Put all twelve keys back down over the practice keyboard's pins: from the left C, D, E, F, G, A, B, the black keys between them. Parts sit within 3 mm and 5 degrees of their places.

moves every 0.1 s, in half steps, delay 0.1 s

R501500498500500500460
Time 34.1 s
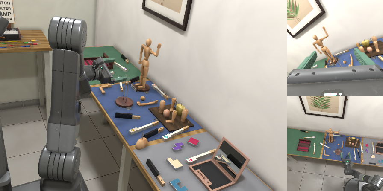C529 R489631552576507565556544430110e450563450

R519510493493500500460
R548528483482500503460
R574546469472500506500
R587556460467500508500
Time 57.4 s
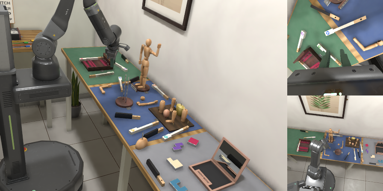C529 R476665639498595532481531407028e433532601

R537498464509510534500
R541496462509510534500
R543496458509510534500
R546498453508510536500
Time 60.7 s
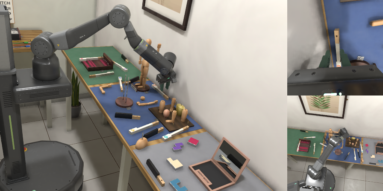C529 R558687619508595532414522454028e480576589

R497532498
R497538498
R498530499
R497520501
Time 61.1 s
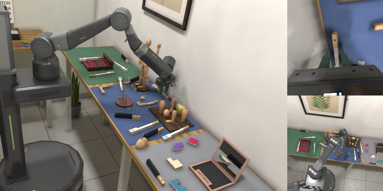C529 R558694618507595532414522454028e482580589

R497510501
hold
hold
R497498501498502499472
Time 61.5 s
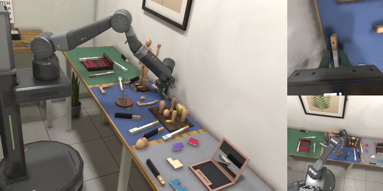C529 R557695618508595532414522454028e482581589

hold
hold
hold
hold
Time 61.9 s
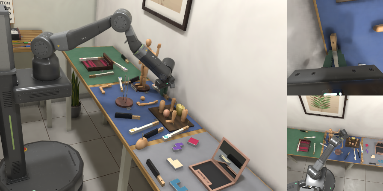C529 R557695618508595531414522455013e482581589

hold
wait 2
R497488501
R498478499
R498472496
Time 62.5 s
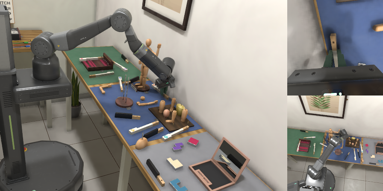C529 R557694618508595531414522455012e482581589

R496474491501498498500
R496480488
R496488488
hold
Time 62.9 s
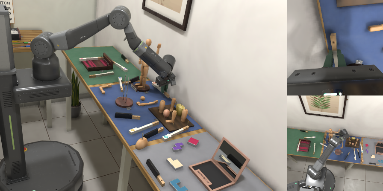C529 R557689616509595532414523454012e480577588

R498496499
hold
hold
R490482470498498496500
R483468437498496492500
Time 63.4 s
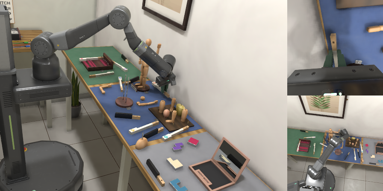C529 R557689615509595531414523454012e479576586

R470458413500494488500
R456462408500492488500
R436462425501486487500
R419466449503482483500
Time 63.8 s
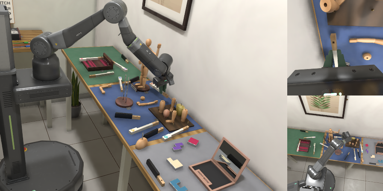C529 R550681597515594532419530449012e470564576

R407472494505482484500
R406478537509482486500
R410484571510484492500
R417490583510486495500
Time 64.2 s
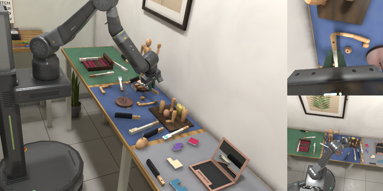C529 R533676597520590538429540442012e462554576

R420494586509488496500
R420496586508490498500
R418498585506492499500
R416498584503492499500
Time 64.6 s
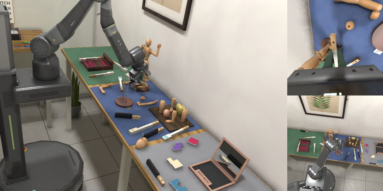C529 R516675615519587545436546439012e456547585

R412500579502492501500
R409502573501492503500
R403504564499492502500
R397504558494494501500
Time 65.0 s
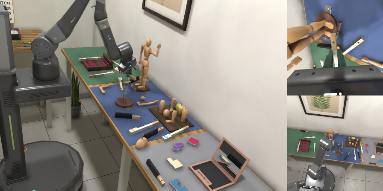C529 R496675633516587547439546435012e449541600

R394506549490494501500
R391508538486492500500
R388508524481490500500
R388508510475488498500
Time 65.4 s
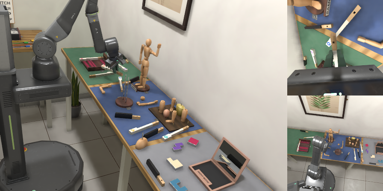C529 R474677643513590541443540428012e439537614

R399504495470486495500
R414498486467486493500
R439492485466486490500
R460486489465486488500e422482538
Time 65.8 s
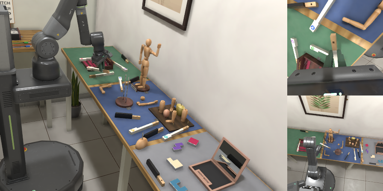C529 R456677642513596524451527417012e428533622

R475480503467486489500e421484535
R479476518469484492500
R485470543470482495500
R485464569472478499500
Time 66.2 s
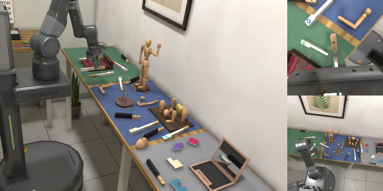C529 R448672643520598500464507407012e409529630

R480464592477476507500
R475468600482474514500
R473476606486472519500
R475484607489472521500
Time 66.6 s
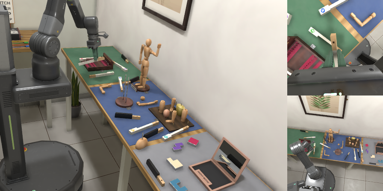C529 R444665663515598487482490402012e403530637

R479494605492470524500
R481500601497470524500
R487506596501470524500
R489510592503468525500
